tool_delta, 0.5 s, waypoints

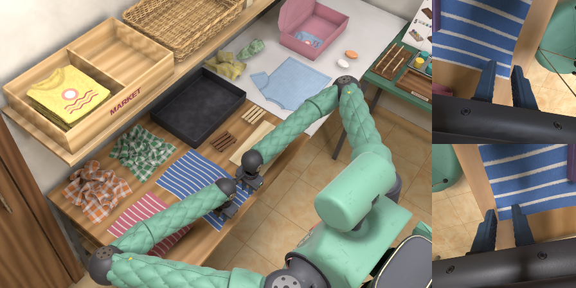R 190 1624 1000, -1 100 0, -76 -1 65, 22. L 82 1624 870, -1 100 0, 80 0 -60, 22. Base. Camera 2474, 3 80 61, 100 -4 0

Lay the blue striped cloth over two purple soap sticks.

R501504538501500500500 L498500537499501495500 B500500500
